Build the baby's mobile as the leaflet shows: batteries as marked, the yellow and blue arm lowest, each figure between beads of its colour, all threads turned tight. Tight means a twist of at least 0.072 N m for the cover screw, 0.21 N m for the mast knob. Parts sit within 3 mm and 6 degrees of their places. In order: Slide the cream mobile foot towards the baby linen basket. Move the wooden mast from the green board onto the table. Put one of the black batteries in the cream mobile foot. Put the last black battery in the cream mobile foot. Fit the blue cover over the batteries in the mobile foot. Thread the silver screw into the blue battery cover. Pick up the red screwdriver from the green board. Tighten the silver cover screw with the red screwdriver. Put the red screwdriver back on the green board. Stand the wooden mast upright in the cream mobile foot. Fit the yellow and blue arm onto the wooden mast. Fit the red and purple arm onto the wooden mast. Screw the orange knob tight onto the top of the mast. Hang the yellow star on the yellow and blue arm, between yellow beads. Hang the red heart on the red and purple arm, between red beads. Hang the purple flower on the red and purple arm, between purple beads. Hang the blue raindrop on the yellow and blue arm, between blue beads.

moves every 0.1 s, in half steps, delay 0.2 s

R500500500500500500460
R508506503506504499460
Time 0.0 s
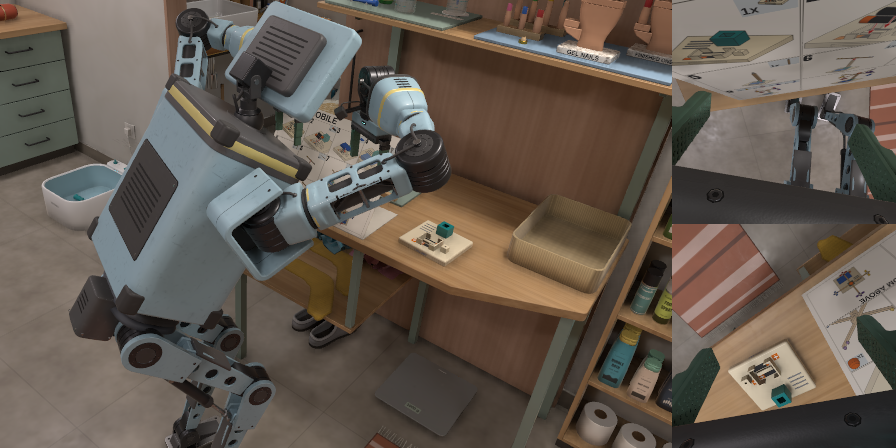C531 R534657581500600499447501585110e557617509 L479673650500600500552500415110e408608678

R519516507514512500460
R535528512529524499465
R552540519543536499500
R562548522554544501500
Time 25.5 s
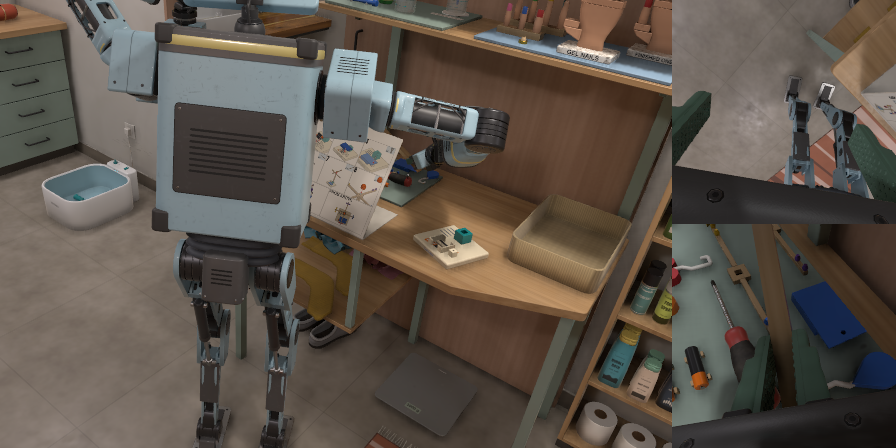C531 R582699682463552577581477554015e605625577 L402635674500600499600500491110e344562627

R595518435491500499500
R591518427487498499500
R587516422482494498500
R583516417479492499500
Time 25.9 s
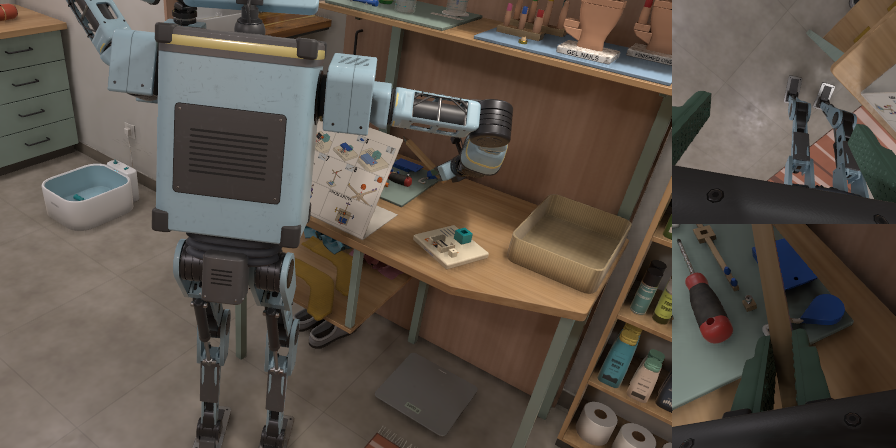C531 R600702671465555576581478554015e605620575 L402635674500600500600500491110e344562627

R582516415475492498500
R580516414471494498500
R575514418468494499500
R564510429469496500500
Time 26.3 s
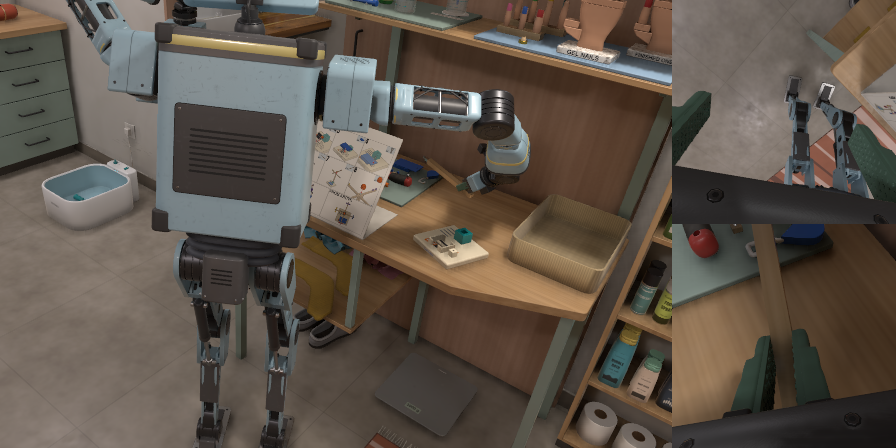C531 R619705653461567564578487561015e605615575 L402635674500600499600500491110e344562627

R546510449476500501500
R528506470486500500500
R510502488493500500500
hold
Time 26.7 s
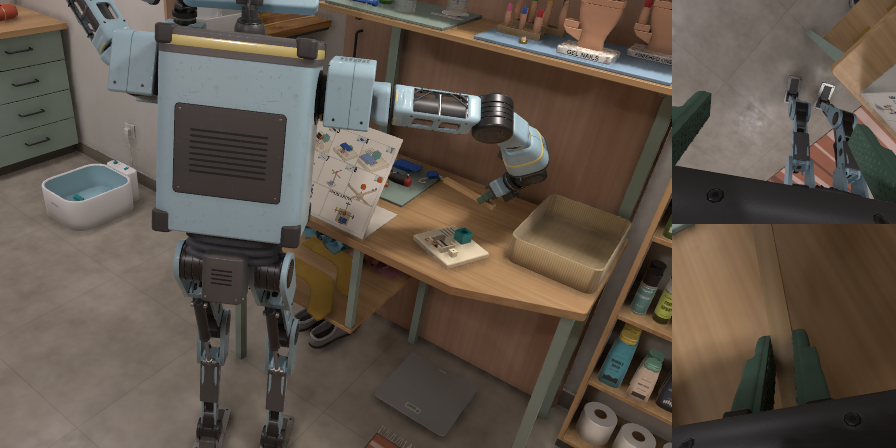C531 R631708639460578548577500564015e605618575 L402635674500600499600500491110e344562627

hold
R500500500
R502504501503500499500
R502512501505500503500
R500524500508502505500
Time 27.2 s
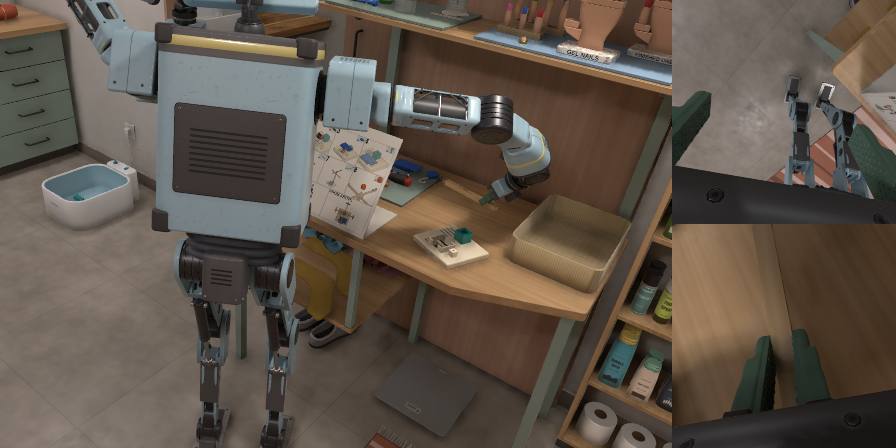C531 R631708639460579547577501564015e605617575 L402635674500600499600500491110e344562627

R501534498510502506500
R503536499508502505500
R502532501507500504500e489556495
R500522500e492538497
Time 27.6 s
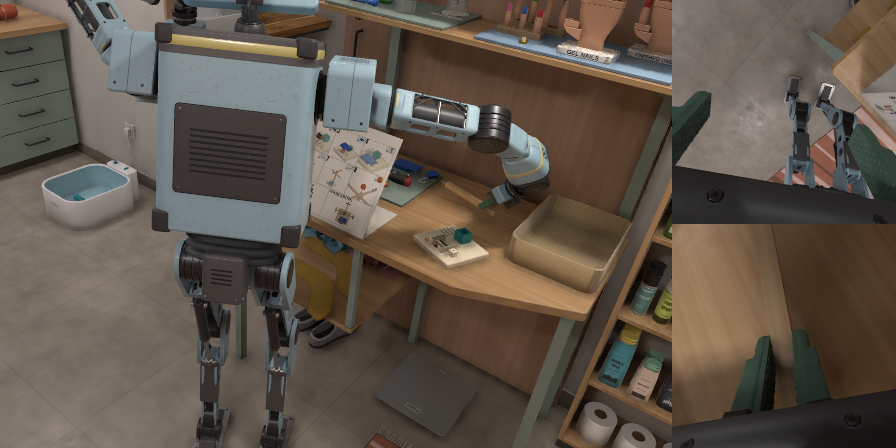C531 R632713639458574552577500564015e604628574 L402635674500600499600500491110e344562627

R499516497e493522496
R502506501
hold
R499500502500500500515
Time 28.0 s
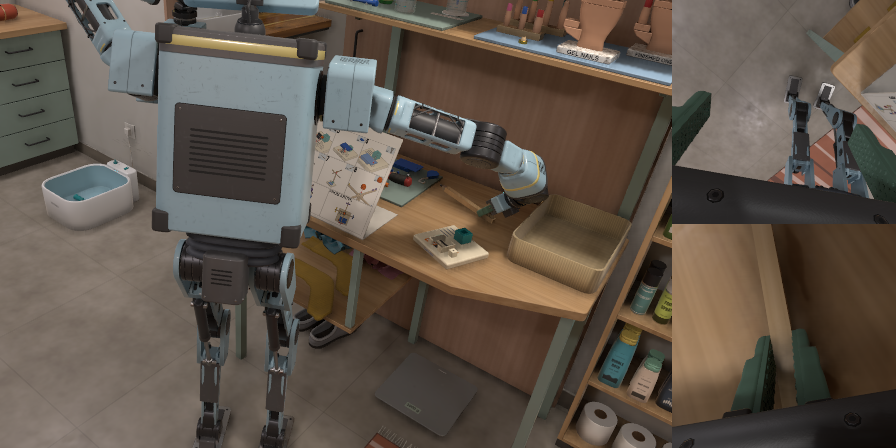C531 R632717639457573553577499564015e603634574 L402635674500600500600500491110e344562627

hold
hold
hold
hold
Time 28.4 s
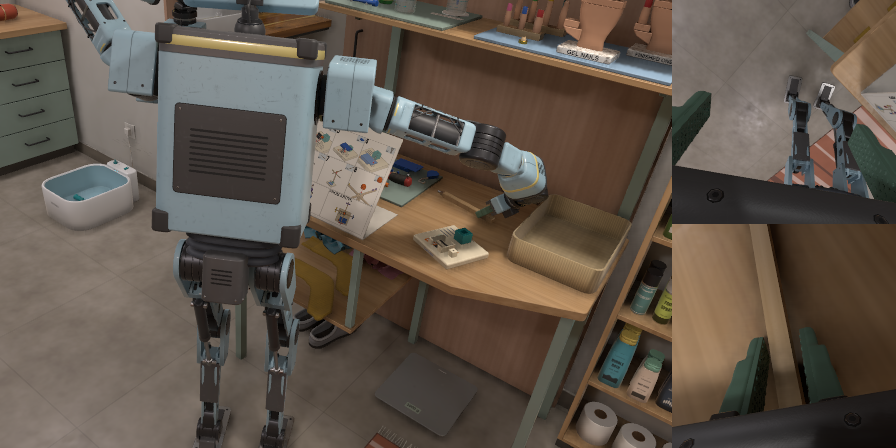C531 R632718639457573553577499564030e603635574 L402635674500600500600500491110e344562627

hold
R500492500
R500482500
R502464501
R500450504503502499500
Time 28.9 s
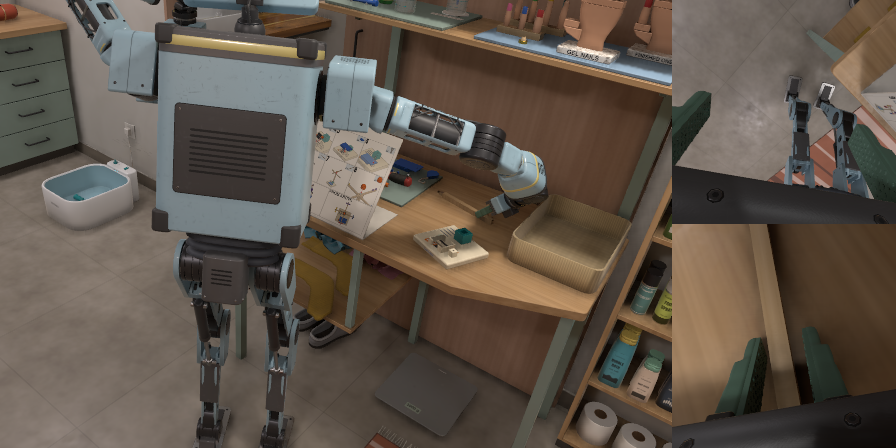C531 R632717639457573553577499564030e603633573 L402635674500600499600500491110e344562627

R492444521512506503500
R483448542525512506497
R476464568540520511500
R470478590550526518500
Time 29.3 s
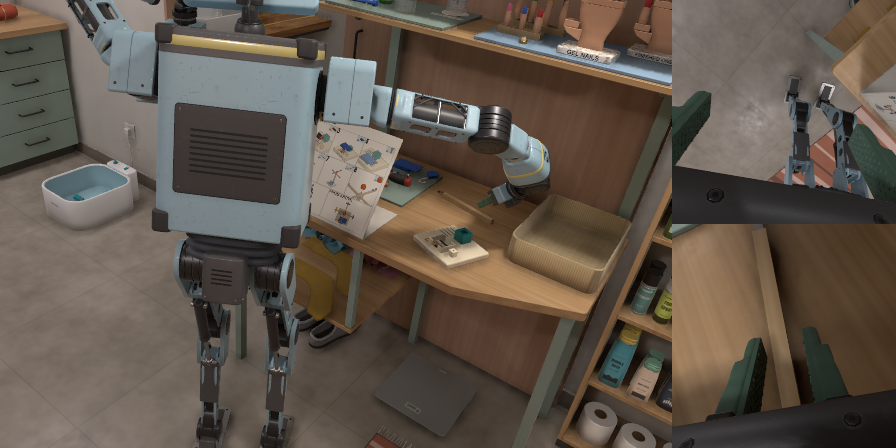C531 R631707642458569559579496561030e605619575 L402635674500600500600500491110e344562627

R462492601550524526500
R457498605539516532500
R450506598516502534500
R446508589495488535500e471590562
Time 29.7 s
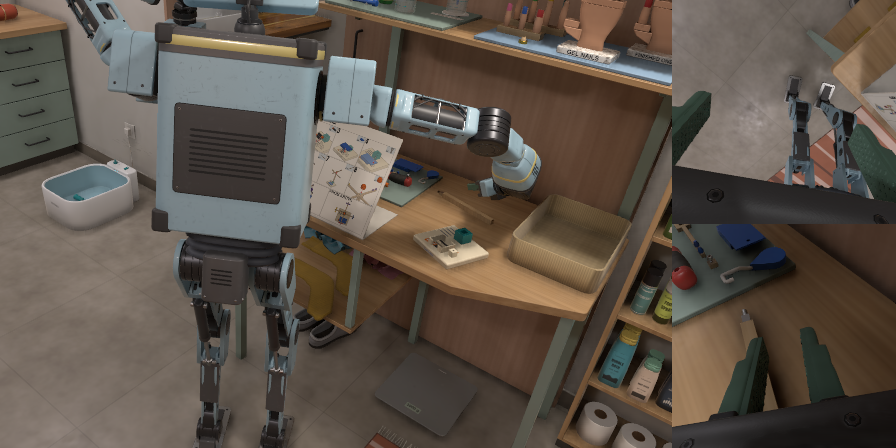C531 R624702661462539584589492545027e603635572 L402635674500600499600500491110e344562627

R443510575475478529500e473560577
R441512560460474522500e477534585
R440506547451470514500e481508590
R435500539442468502500e485488592
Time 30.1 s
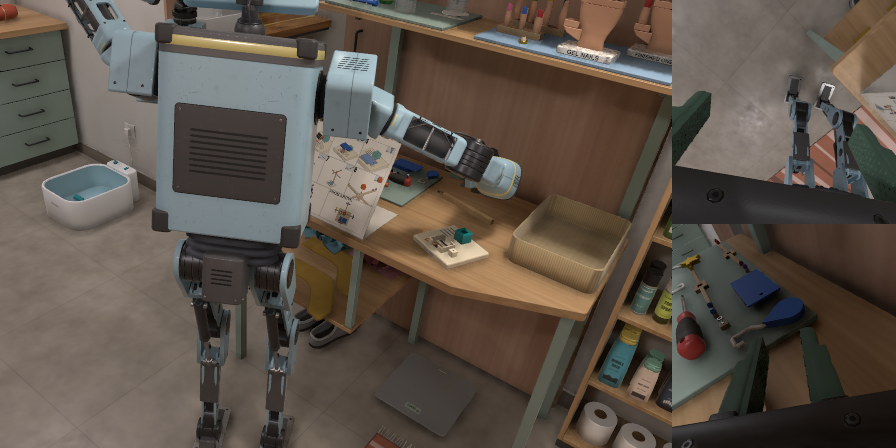C531 R612704679445535576583516553027e597649588 L402635674500600499600500491110e344562627

R434494534437466491500e485472592
R432488526435468483500e483464586
R430488517436470474500
R429484515441470463500
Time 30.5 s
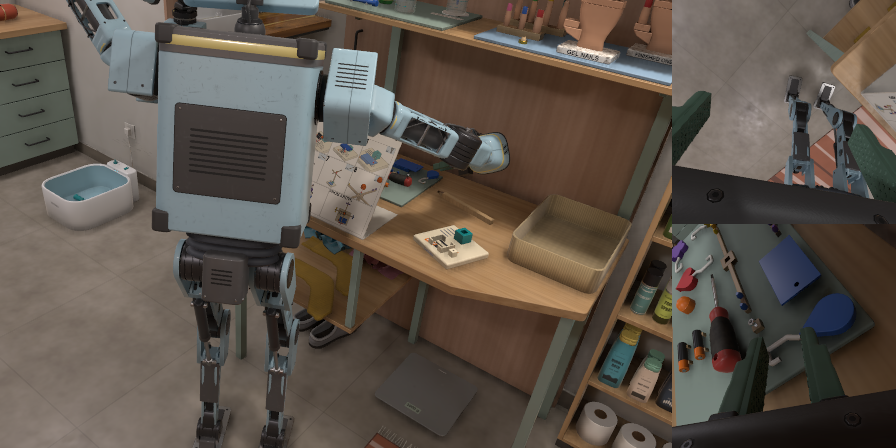C531 R598704687431561540570540559027e594645607 L402635674500600499600500491110e344562627

R427488506446470454500
R425490500458472447500
R425494491471474444500
R430496480487474449500
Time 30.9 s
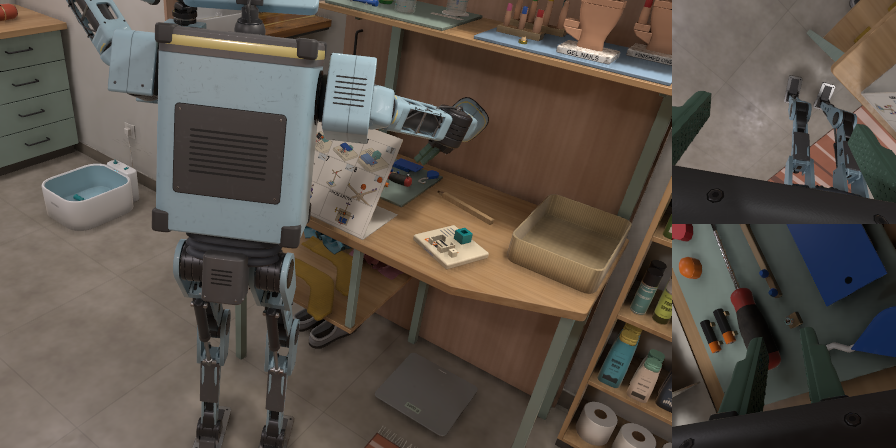C531 R582701689449586494570544556027e589638620 L402635674500600499600500491110e344562627

R434496470502474456500
R438496463511476464500
R441492456521474473500
R445492452525474483500
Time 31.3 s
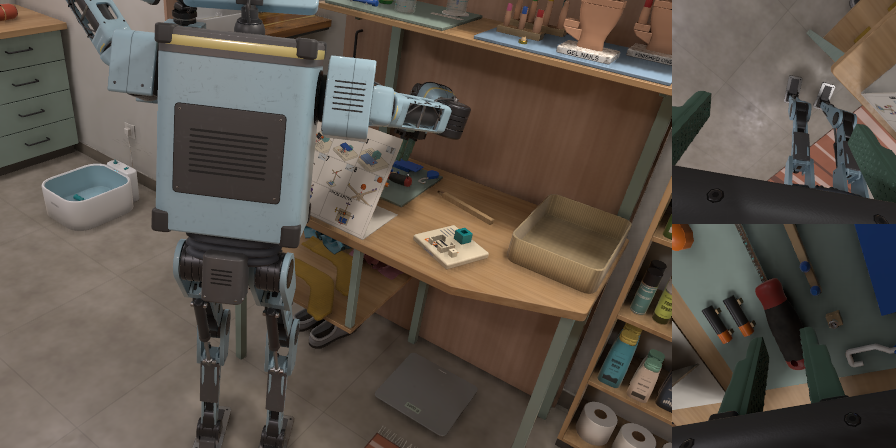C531 R567700684487598482570522568027e591635618 L402635674500600499600500491110e344562627

R456492458521480492500
R469494471515486498500
R487496487
R495500497502498501500
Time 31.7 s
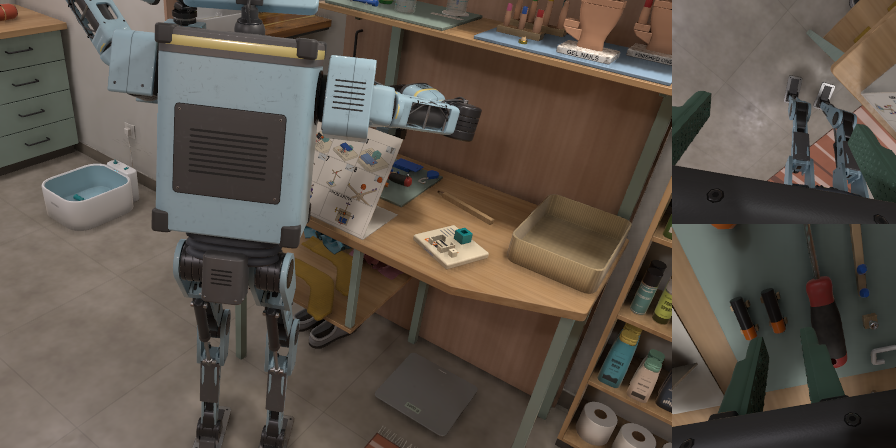C531 R558699676500600497561503579027e596634611 L402635674500600499600500491110e344562627

R500500500
hold
R500504500
R502518501
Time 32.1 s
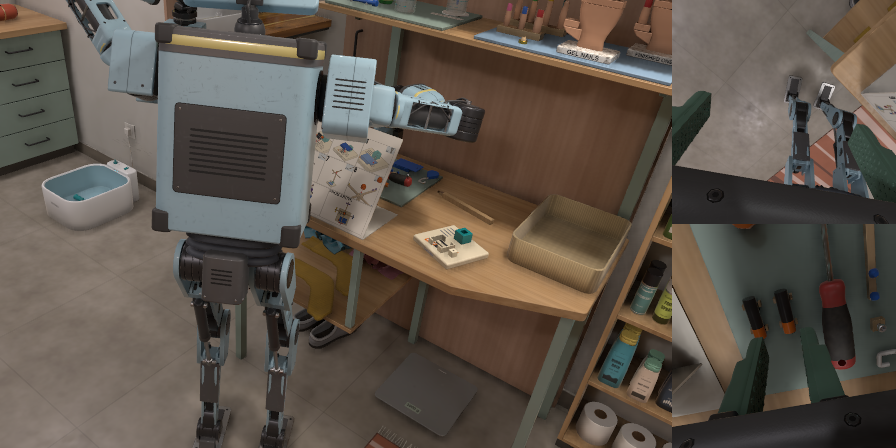C531 R556698674500600500559500581027e597633609 L402635674500600499600500491110e344562627

R502536501
R503554499
R503562499
R501556498
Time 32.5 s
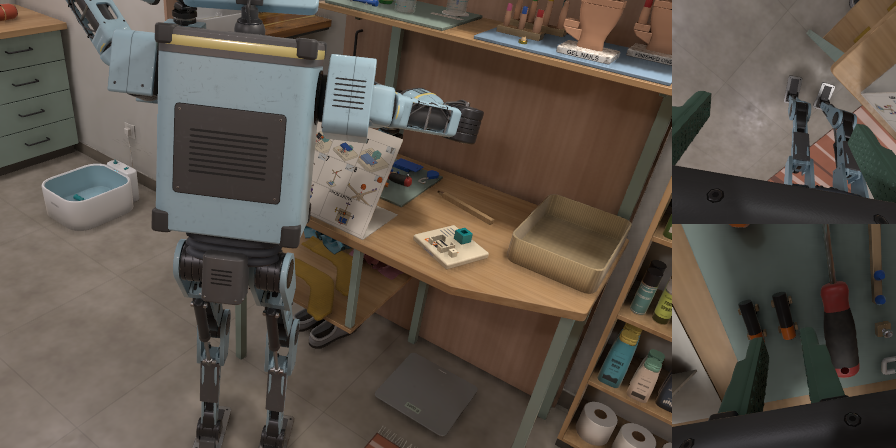C531 R556705674500600500559500581027e596636609 L402635674500600499600500491110e344562627

R500548500
R500540500
R500532500
R500522500
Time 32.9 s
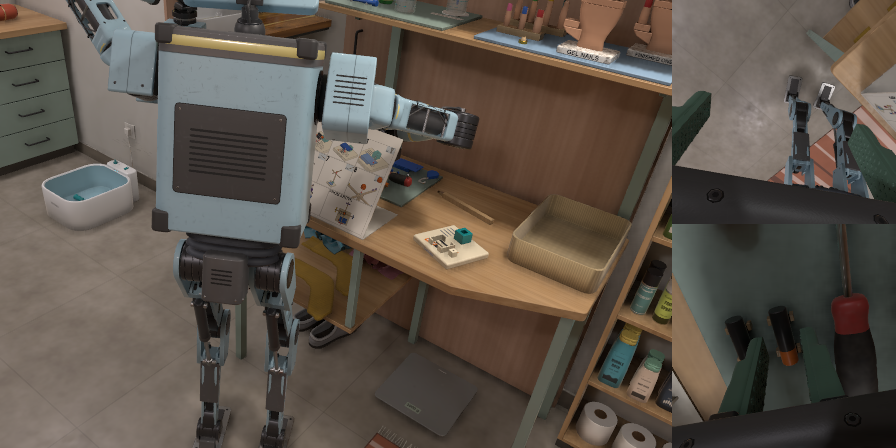C531 R557715674500600500559500581027e595639610 L402635674500600500600500491110e344562627

R500512500
hold
hold
hold
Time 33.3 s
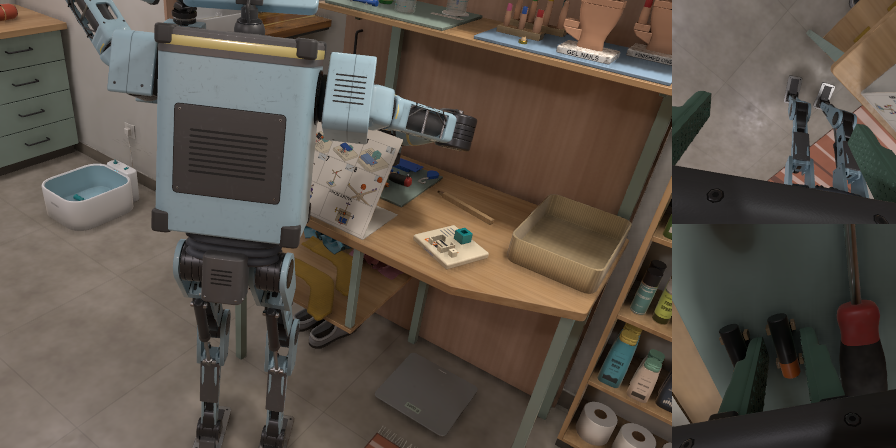C531 R556718674500600500559500581027e594641610 L402635674500600500600500491110e344562627

hold
R502504501
R502500501
R502496501
R502492501
hold
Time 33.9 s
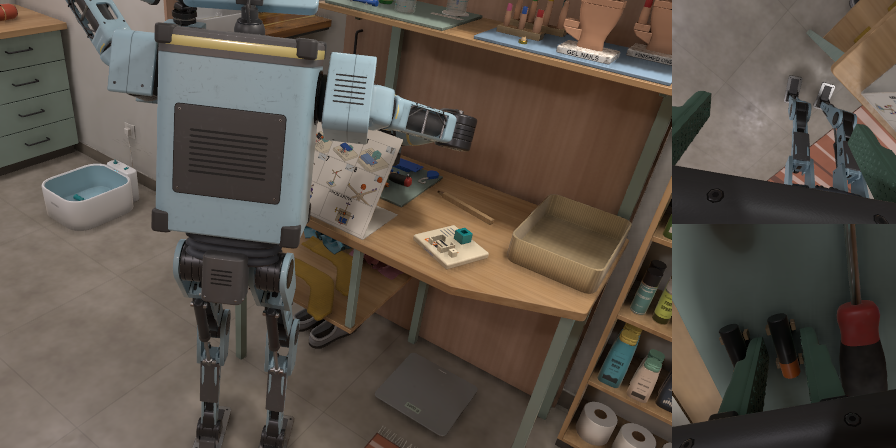C531 R556718674499600500559501581027e594641610 L402635674500600499600500491110e344562627

R500496500500500500496
hold
R500500500500500500496
R500500500
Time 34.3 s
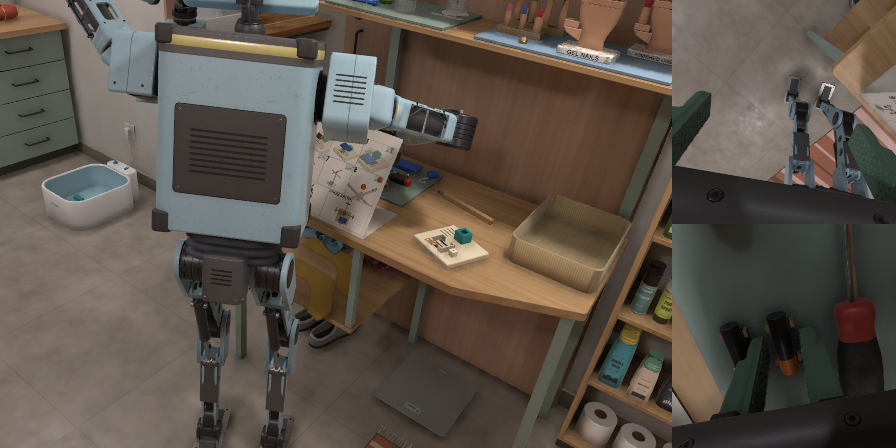C531 R557717674500600500559500581023e594640610 L402635674500600500600500491110e344562627

R500500500500500500496
hold
R500500500500500500496
hold
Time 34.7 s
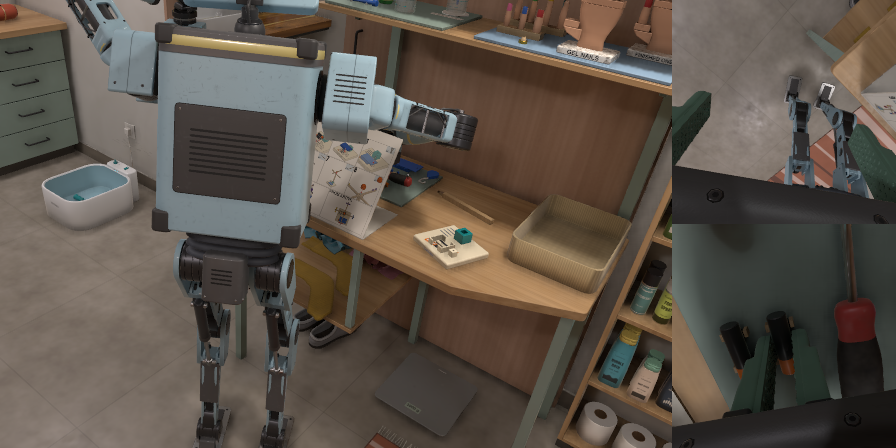C531 R557717674500600500559500581014e594640610 L402635674500600500600500491110e344562627

hold
R500494500500500500496
R500484500
R500466500
R503454495501500503500
R513452480501504510500
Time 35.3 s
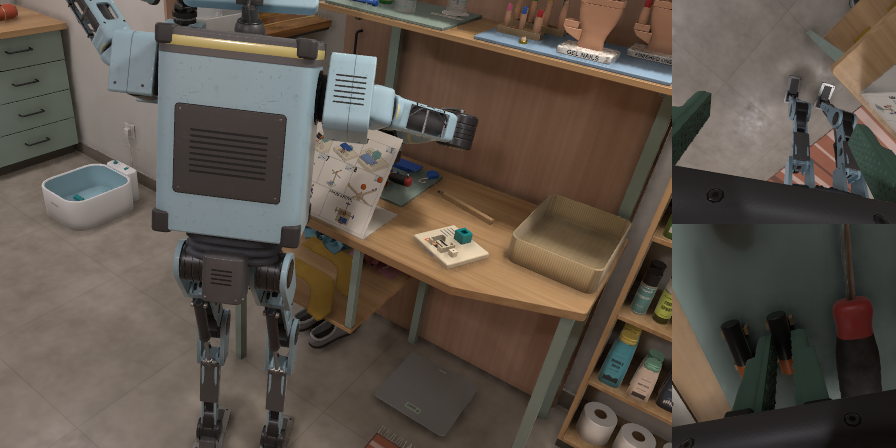C531 R557715674500600500559500581014e595639609 L402635674500600499600500491110e344562627

R524458458502508520500
R536474435505510527500
R546492416507512530500
R548506405508514529500
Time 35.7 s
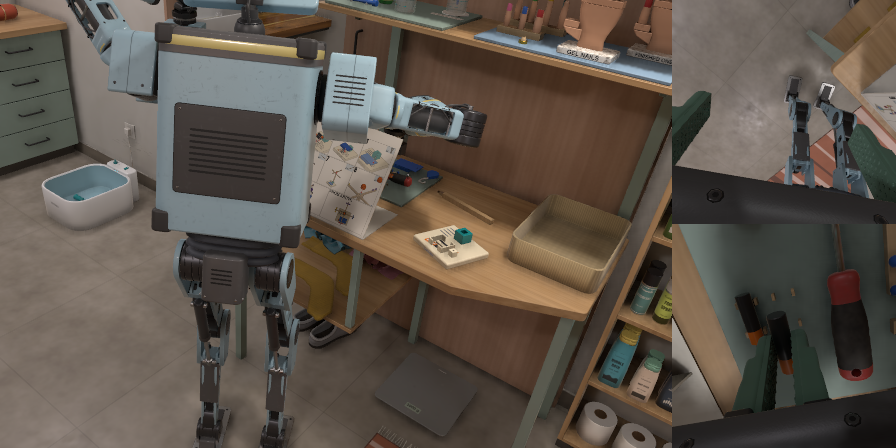C531 R559706670492600501561504579014e599634602 L402635674500600499600500491110e344562627

R547510399508514524500
R546512397508514517500
R546508397507514511500
R546504397506516506500e490428423
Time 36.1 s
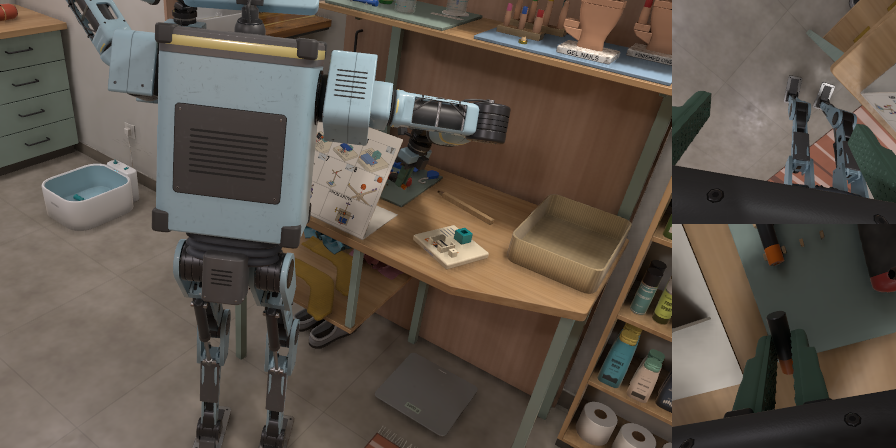C531 R569706650473596509567512573014e605620579 L402635674500600499600500491110e344562627

R545500394503516502500e483434426
R547494392499518497500e477434431
R548492393497518493500e473434438
R548490391494518487500e469434448
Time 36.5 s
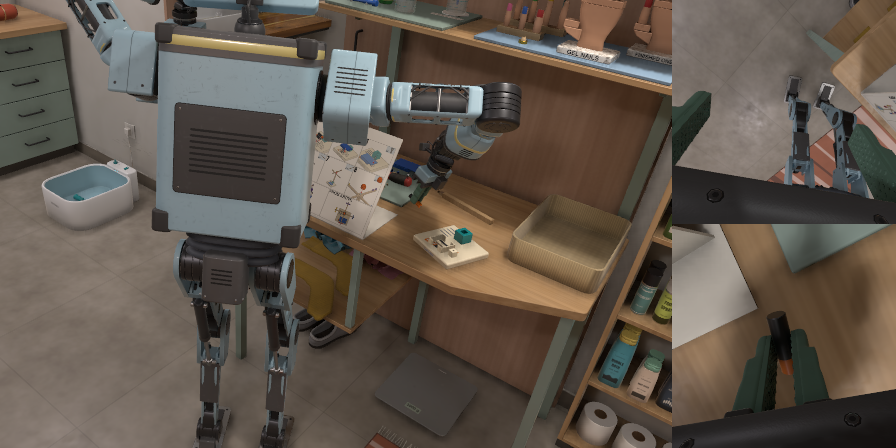C531 R580707624470594517576513564014e602600558 L402635674500600499600500491110e344562627

R548492391489518479500e469436459
R547498395481514474500
R545506403477510473500
R534510427477504476500
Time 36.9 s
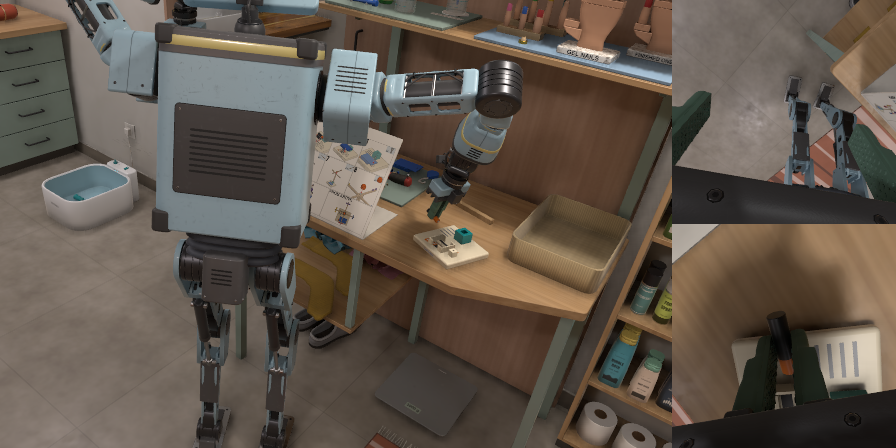C531 R589705604481597516584508554014e597590549 L402635674500600500600500491110e344562627

R525510452481500481500
R512506477
R503502492
R500500500498500499500
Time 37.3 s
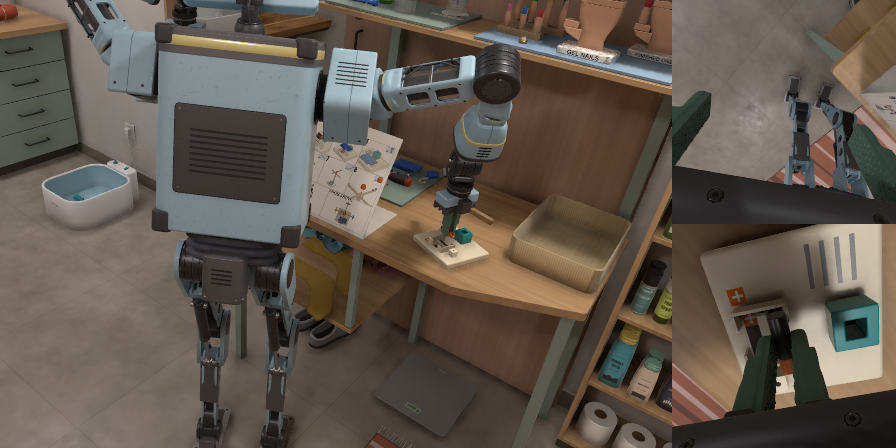C531 R597707587499600500587500550014e595583551 L402635674500600499600500491110e344562627

hold
hold
R496506500497502498500
R492512502492502495500
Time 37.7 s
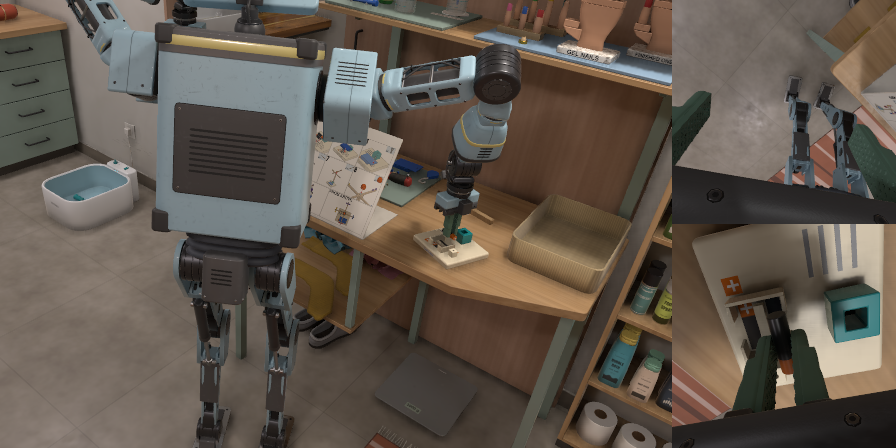C531 R597707587500600499587500550014e595584551 L402635674500600499600500491110e344562627

R493516503490502494500
R496516502492502495500
R496516502
R498514503502500501500
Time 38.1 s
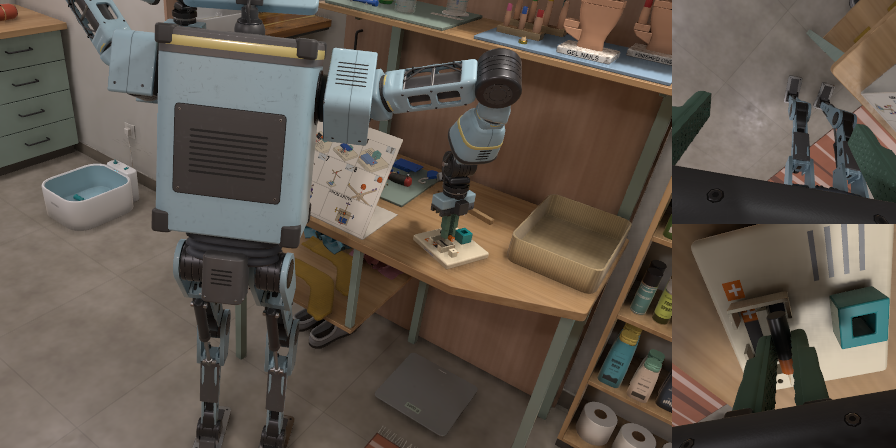C531 R596710587503600494587500549014e597588553 L402635674500600499600500491110e344562627

R499514502507500504500
R500516500510500504500
R500516500510500504500
R498514499507500504500
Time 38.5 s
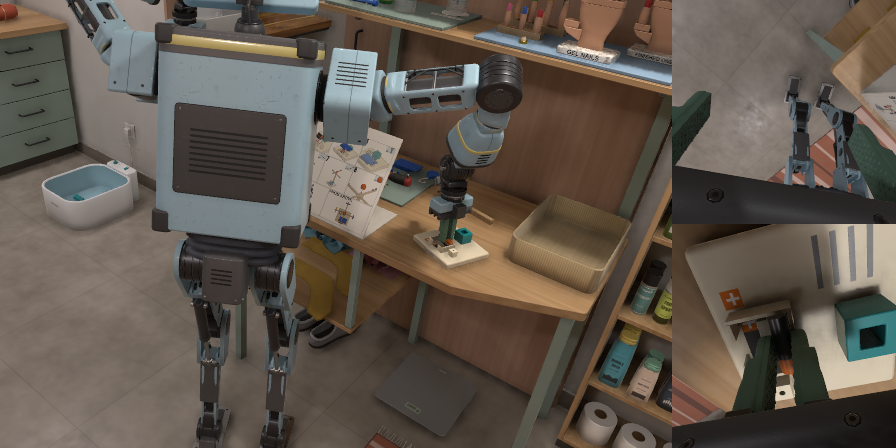C531 R595713587503600495588500548014e598589554 L402635674500600499600500491110e344562627

hold
R500510500501500503510
R500508500500500500504
hold
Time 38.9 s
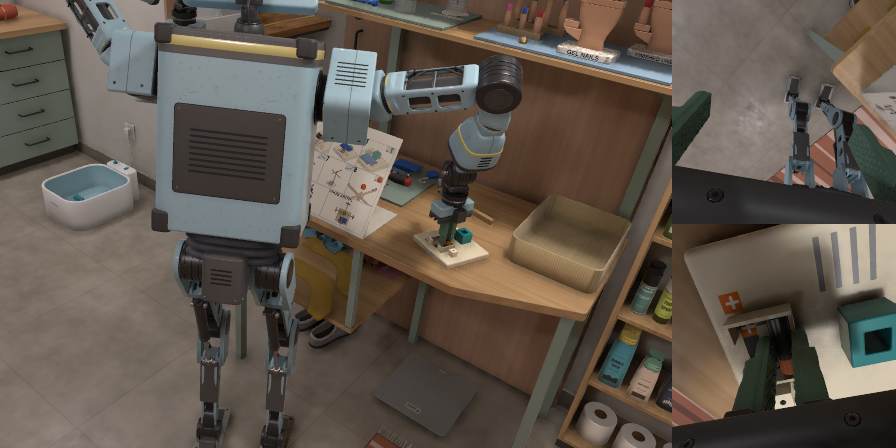C531 R595714587501600500588499548014e598590554 L402635674500600499600500491110e344562627

R498508499500500500500
hold
hold
R500506500
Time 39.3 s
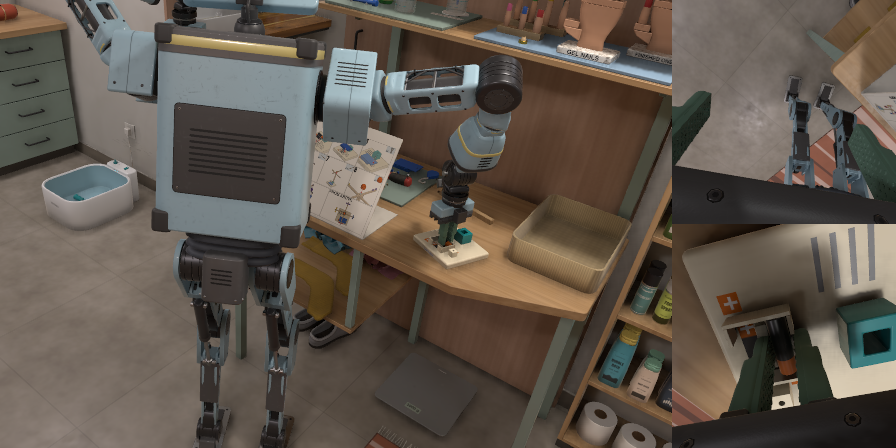C531 R596714587500600500588499548017e598590554 L402635674500600499600500491110e344562627

R500500500
R498490499
R499482497
R499480497
